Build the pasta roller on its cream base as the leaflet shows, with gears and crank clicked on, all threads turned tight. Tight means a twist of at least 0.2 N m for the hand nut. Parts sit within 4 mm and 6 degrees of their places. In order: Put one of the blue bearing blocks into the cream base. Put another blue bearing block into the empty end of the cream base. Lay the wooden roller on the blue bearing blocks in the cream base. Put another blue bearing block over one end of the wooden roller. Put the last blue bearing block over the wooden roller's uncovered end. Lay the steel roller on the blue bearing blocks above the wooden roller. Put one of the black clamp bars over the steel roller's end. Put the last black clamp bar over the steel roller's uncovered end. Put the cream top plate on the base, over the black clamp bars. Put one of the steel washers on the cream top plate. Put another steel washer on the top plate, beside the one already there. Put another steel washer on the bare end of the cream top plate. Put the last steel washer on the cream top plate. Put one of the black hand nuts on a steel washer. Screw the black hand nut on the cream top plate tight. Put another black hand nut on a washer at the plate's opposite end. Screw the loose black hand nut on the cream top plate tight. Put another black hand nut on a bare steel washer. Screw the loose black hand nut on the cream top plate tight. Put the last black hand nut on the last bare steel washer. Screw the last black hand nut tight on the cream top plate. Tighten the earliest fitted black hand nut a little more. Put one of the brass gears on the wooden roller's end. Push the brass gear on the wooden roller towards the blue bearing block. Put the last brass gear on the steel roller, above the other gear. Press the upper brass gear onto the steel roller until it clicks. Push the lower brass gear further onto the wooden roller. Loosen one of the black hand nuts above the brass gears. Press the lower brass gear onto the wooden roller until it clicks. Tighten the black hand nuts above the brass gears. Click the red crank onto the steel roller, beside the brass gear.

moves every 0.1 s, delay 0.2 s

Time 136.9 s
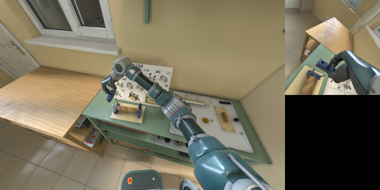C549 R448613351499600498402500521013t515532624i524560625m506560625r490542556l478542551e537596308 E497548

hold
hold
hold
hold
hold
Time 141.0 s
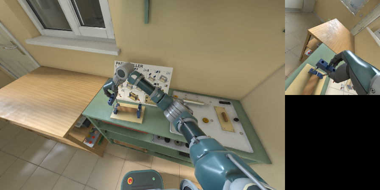C549 R449617349497600500402497519013t516532624i523561625m506560625r490543556l478542551e539600307 E497548

R497499499
hold
hold
hold
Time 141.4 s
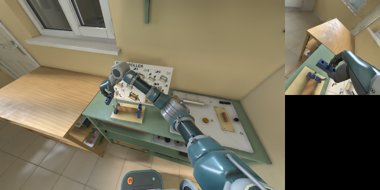C549 R445617349498600501402497519013t516532624i523561625m506560625r490543556l478542551e536599307 E497548

hold
hold
Rt500516494
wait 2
R500500499
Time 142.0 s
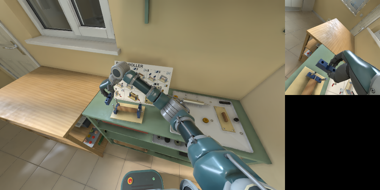C549 R445617349497600501402497519013t516532624i523561625m506560625r490543556l478542551e536599307 E497548

R503500499500499500500
R505500499
R505501499499499501500
R505501498
